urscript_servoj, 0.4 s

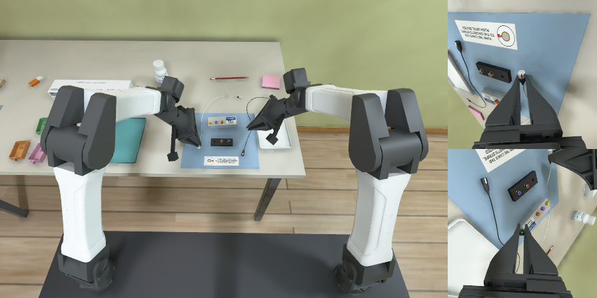R joints 12 36 92 24 55 51, 496 -80 87, 26 64 -72, 39 61 69, 7. L joints 16 38 92 32 67 24, 463 97 33, 18 -45 -87, -3 88 -46, 9. Camera 23 1 691, 54 1 -84, 1 -100 0
servoj([0.2086, 0.6219, 1.6032, 0.4241, 0.9607, 0.8837]) # right
rq_move(231) # right
servoj([0.2823, 0.6580, 1.5993, 0.5557, 1.1756, 0.4246]) # left
rq_move(223) # left

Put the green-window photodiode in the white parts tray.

servoj([0.0714, 0.7113, 1.4858, 0.5246, 1.0583, 0.7860]) # right
rq_move(255) # right
servoj([0.3819, 0.6718, 1.5255, 0.6528, 1.4469, 0.4094]) # left
rq_move(236) # left
